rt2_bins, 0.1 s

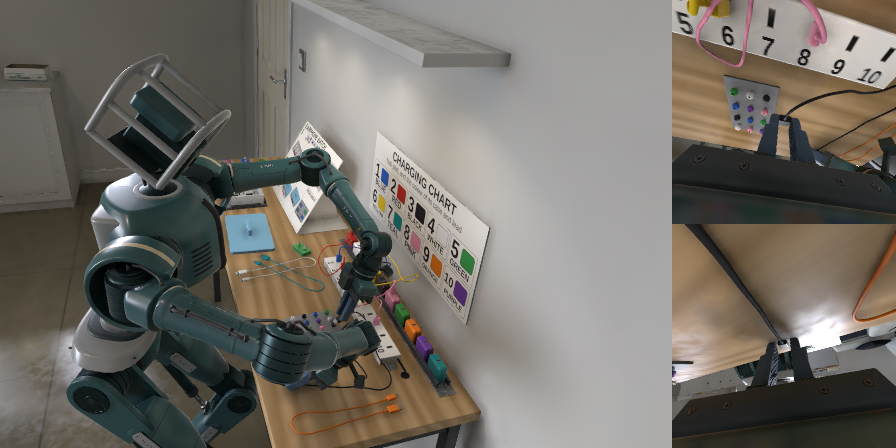R 339 -129 16, -72 1 -69, -2 -100 0, 19. L 448 49 77, -31 -13 -94, 36 -93 1, 16. Base. Camera 404 -983 910, 1 87 -49, 100 3 6

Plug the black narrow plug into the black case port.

0 128 128 128 128 129 128 255 128 128 128 128 128 128 254 128 128 128
